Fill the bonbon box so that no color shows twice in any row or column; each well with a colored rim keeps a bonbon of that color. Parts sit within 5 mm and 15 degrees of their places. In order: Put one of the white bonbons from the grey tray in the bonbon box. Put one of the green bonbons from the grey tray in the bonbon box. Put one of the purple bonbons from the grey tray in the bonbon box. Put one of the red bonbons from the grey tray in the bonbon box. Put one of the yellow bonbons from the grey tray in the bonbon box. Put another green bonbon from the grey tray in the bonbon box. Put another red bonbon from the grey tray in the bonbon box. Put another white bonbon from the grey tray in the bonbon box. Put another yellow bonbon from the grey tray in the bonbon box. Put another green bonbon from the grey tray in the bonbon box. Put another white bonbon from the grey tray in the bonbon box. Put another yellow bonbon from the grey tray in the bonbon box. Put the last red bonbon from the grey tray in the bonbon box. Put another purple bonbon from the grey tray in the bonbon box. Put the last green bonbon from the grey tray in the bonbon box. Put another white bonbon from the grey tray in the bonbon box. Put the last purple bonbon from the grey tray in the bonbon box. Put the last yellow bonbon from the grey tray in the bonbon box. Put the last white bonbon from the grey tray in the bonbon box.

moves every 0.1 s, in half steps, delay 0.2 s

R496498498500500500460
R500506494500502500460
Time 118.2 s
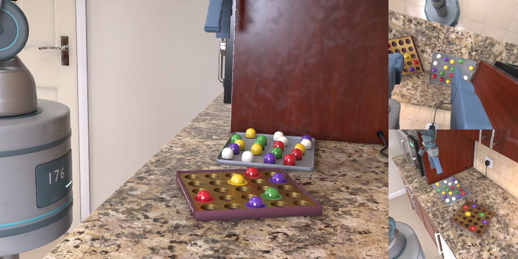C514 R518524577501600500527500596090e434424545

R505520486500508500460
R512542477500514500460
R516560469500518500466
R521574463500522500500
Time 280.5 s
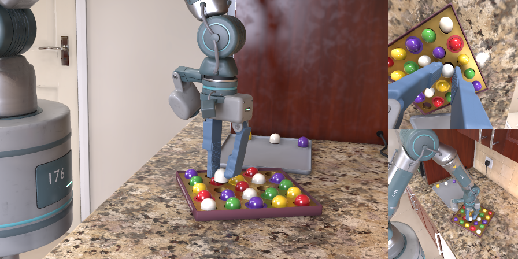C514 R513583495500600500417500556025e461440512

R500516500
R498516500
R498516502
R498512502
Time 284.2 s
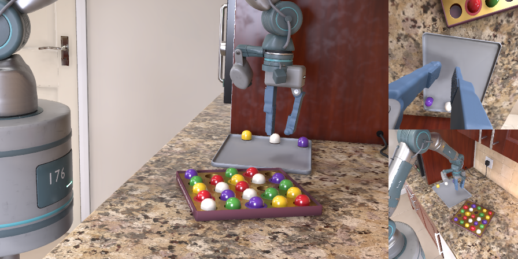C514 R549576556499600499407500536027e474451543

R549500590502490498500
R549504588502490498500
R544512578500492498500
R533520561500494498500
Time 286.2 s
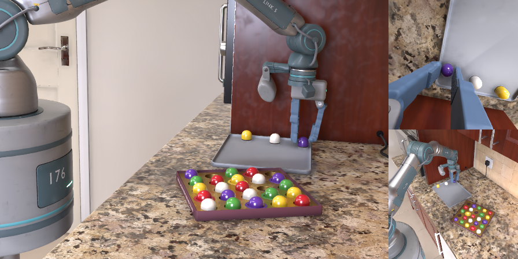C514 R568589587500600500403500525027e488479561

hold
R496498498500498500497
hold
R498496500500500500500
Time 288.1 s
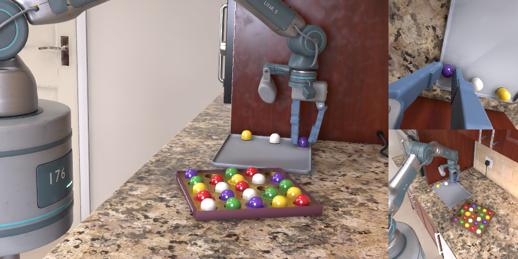C514 R569589587500600500403500525025e488480561

R491442481500504500500
R483438461500506500500
R471450434500508500500
R463468409500510500500
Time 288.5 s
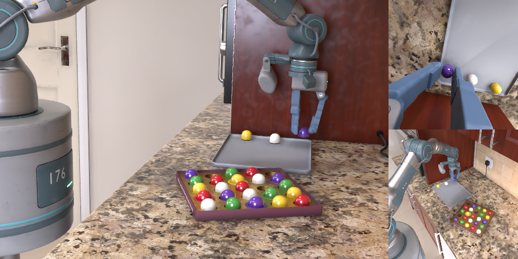C514 R568581585500600500404500527025e486475560

R460484399500512500500
R458492396500512502500
R456498396500512502500
R458498396498510500500
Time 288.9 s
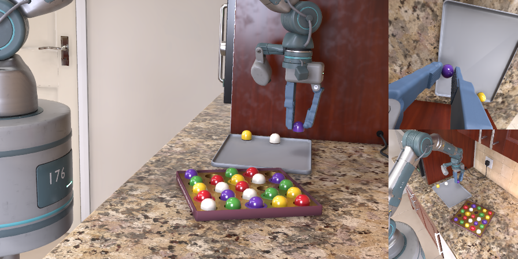C514 R560576566500600501406500534025e481462551

R458496396498510500500
R458496396500512502500
R458496396500512502500
R458498396498512500500
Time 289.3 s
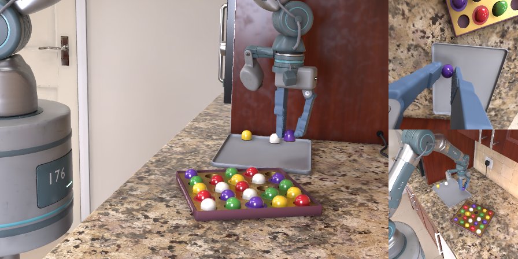C514 R551576544500600500409500541025e476453540

R458496398498510500500
R458498398500510500500
R460500399500512500500
R462504401498512500500
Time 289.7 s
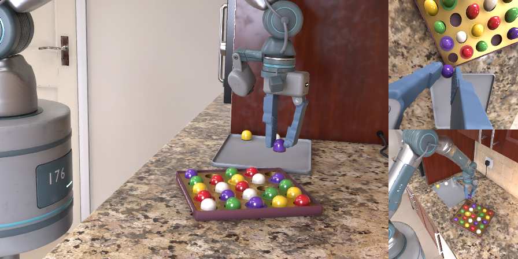C514 R543576522500600501413500549025e472448528

R464510415498510502500
R471518432498508502500
R481526458
R489526481
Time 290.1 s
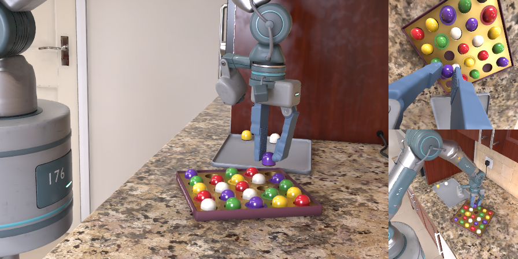C514 R535578503500600501417500555025e469446518

R496516494
hold
hold
hold
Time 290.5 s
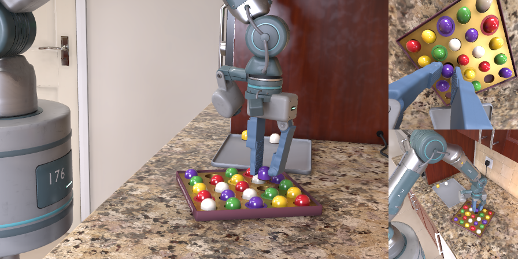C514 R533582498500600500417500556025e470448514

hold
R498498502
hold
R498498502
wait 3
R500508504
R502520506
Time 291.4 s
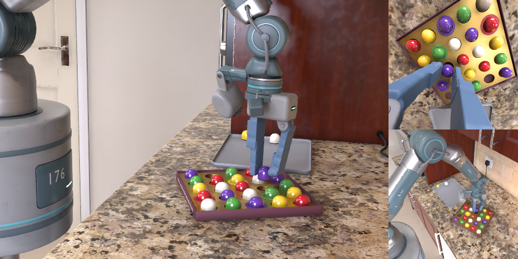C514 R533582499500600500417500556025e470448515

R502526504
R502520500
R498514500
R498506500500500498505
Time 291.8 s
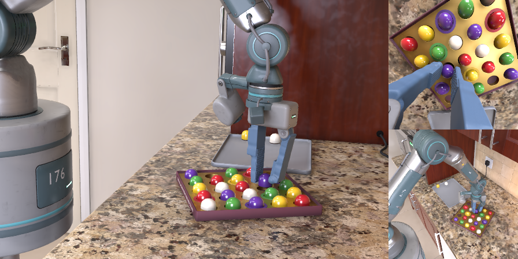C514 R534587499499600500417500556025e472450515

hold
hold
hold
hold
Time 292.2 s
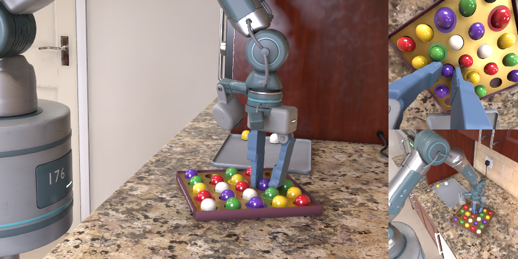C514 R534589499500600500417500556029e473452514

hold
R498480500
R498460506500498500500
R496444528500486500500
R496444554500474500500
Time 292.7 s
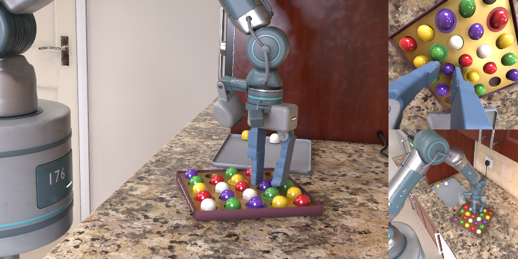C514 R534586499500600500417500556030e473451514

R498458582500466500500
R496476600500462502497
R496488610500462502500
R495494612502462500500
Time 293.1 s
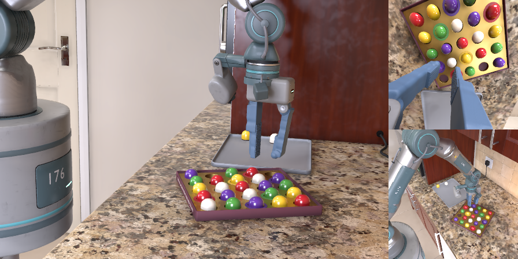C514 R534577512500600500408500539030e468444521

R496498610502462500500
R496498608502462500500
R496498608502464500500
R496498608502464500500
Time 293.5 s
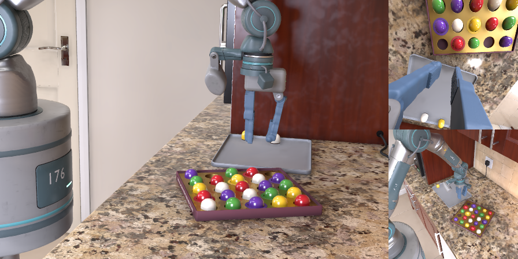C514 R534576536500600499401500511027e467443533

R496498608502462500500
R496498608502462500500
R496498608502462500500
R496498608502462498500
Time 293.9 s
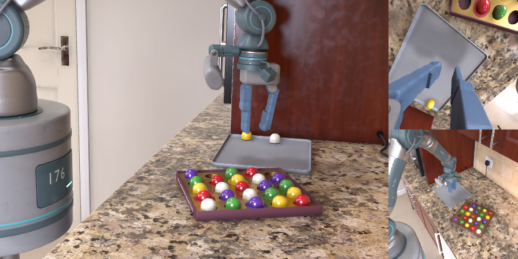C514 R534576560499600499401499484027e467444545

R496500608502462500500
R496502606502464500500
R497510594502468500500
R496518576502472500500
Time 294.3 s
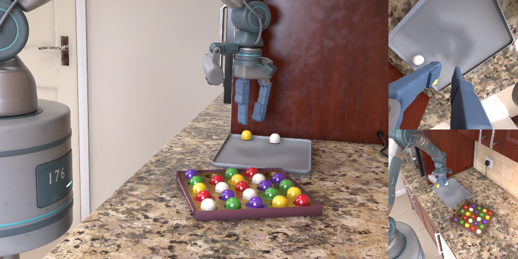C514 R534576584500600499410499457027e467448557

R498524548502482498500
R498526522
R498516506502498500500
hold
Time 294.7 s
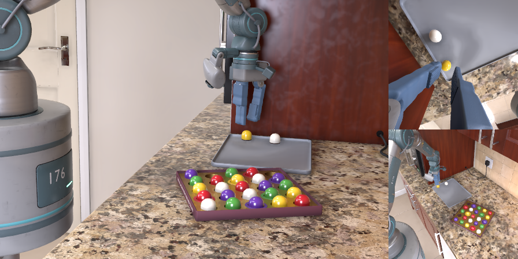C514 R534581598500600499419500442027e468453566

hold
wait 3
R496498496
hold
hold
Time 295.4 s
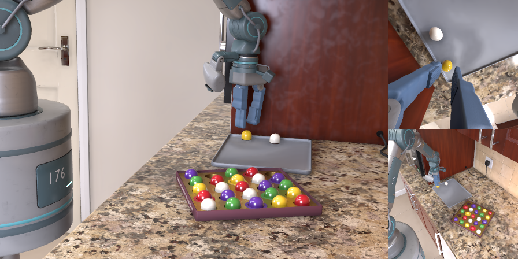C514 R534583598499600500419500442027e469455567

R498496498
hold
R498498498
R500508500
R504520502
R502526502
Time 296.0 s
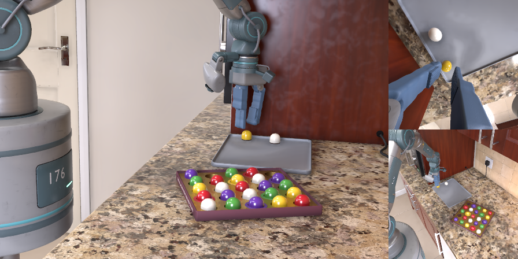C514 R533583598499600500419500442027e469455567

R500522500
R498514500
R500506500
R500500500
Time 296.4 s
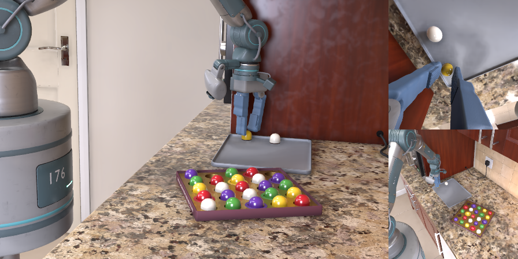C514 R534588599499600500419499442027e472458568

hold
R496496498500500498497
hold
R498498500
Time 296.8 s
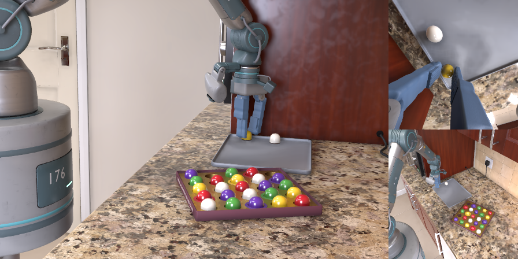C514 R535589599499600500419500442027e472459568

hold
hold
hold
hold
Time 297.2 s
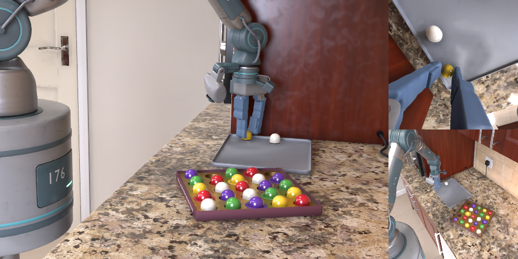C514 R535589599500600500419500442027e472459568

hold
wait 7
R496496498500500500505
hold
hold
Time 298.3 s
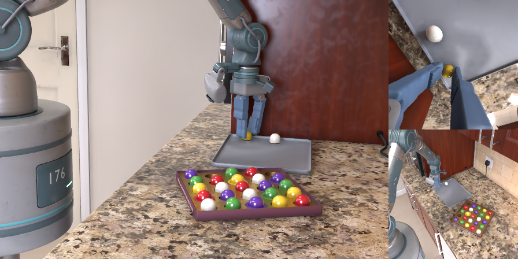C514 R535589599500600500419500442024e472459569

hold
R498496500500500500497
hold
hold
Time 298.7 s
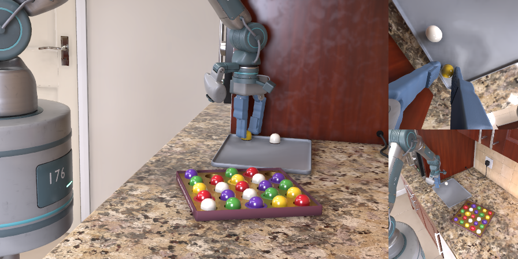C514 R535589599500600500419500442029e472459568

R498498498
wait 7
R498496498500500500497
hold
hold
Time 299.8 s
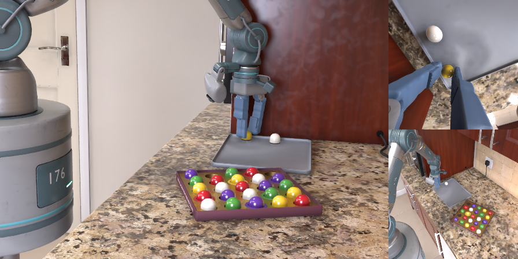C514 R535589599500600500419500442026e472459568

R496498500
hold
hold
hold
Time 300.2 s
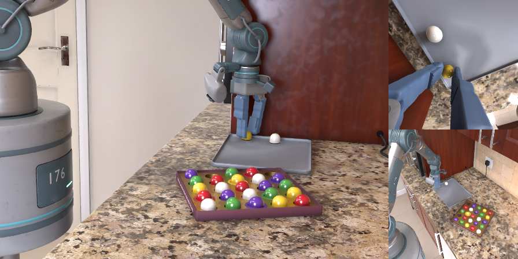C514 R535589599500600500419500442023e472459568

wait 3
R498480498
R496462496
R493444483500498500500
R489440463500494500500
R481452434500492500500
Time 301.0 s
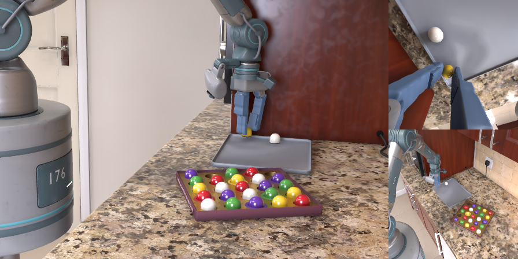C514 R535586599500600500419500442023e471457568

R473472410500490500500
R470486397500490500500
R470492397500488500500
R470496397500488500500
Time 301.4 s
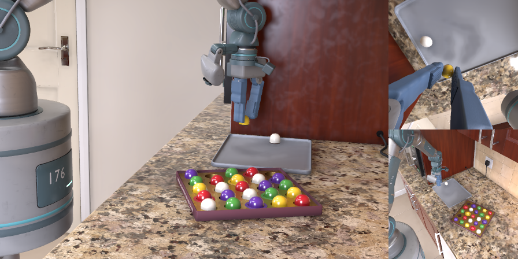C514 R531576586500600500422500437023e466447560

R470498397500488500500
R470496397498490502500
R468496397498490502500
R470498397498488500500
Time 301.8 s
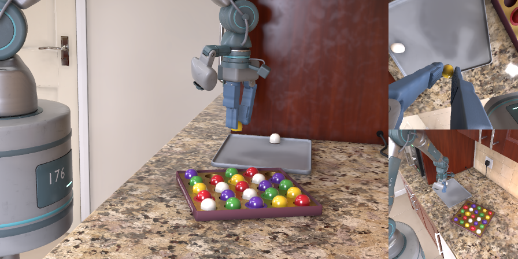C514 R525576564500600501428501431023e462441548

R470498395500488500500
R470496395500490500500
R470498397498490500500
R470502399498488500500
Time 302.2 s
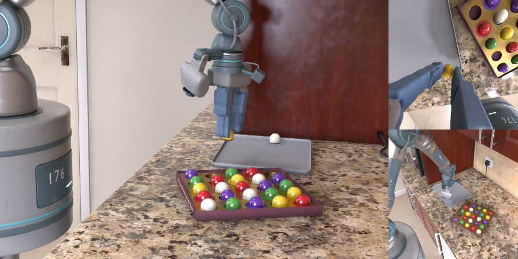C514 R519576542500600501434501425023e459437537

R471506404498488500500
R477514414498490500500
R481520432498492500500
R487526459
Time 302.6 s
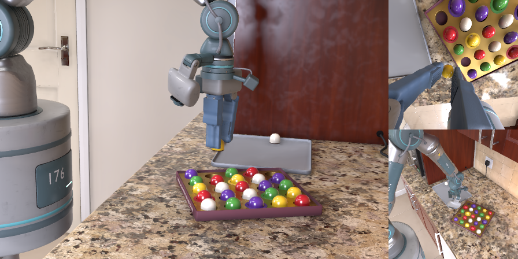C514 R512577521500600501441501420023e456435526

R493526483
R498516496
R498504500
hold
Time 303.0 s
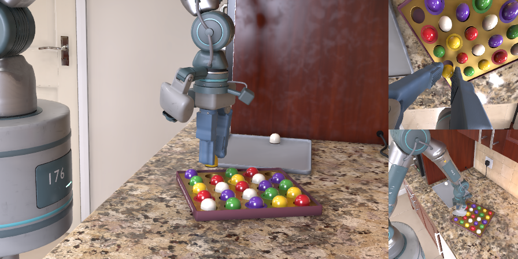C514 R510582511500600501444501417023e459437520

hold
hold
hold
R500498502
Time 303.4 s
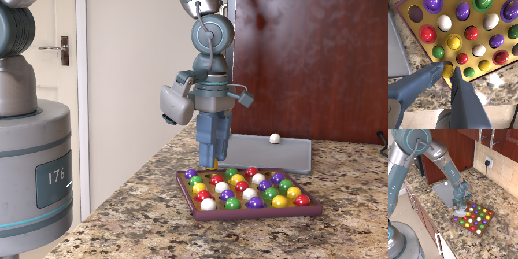C514 R510583511500600500444500417023e459438520

hold
R498498502
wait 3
R500508502
R502520502
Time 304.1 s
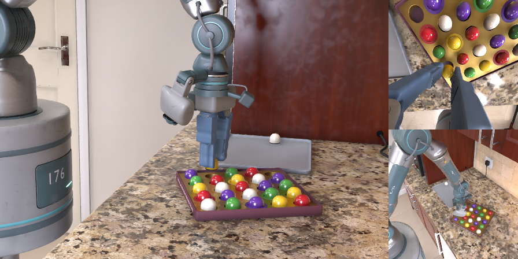C514 R510583511500600500443500417023e460438521

R502524502
R500520500
R498512500500500500500
R498506500500500500507
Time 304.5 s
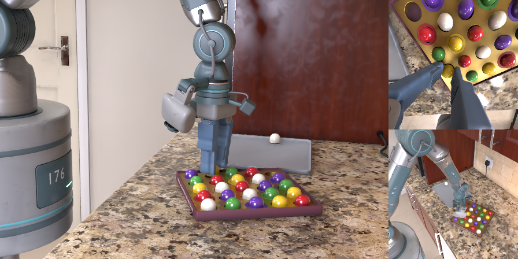C514 R510587511500600500444500417023e462440520

hold
hold
hold
hold
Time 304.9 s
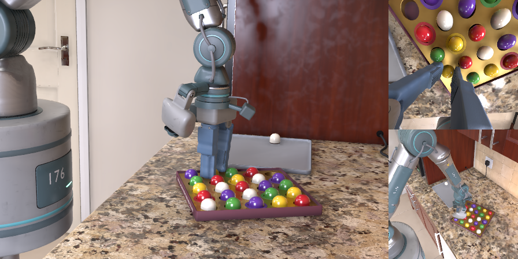C514 R510589511500600500444500417028e464441520

hold
R498478500
R500458504
R508444523
R522444548
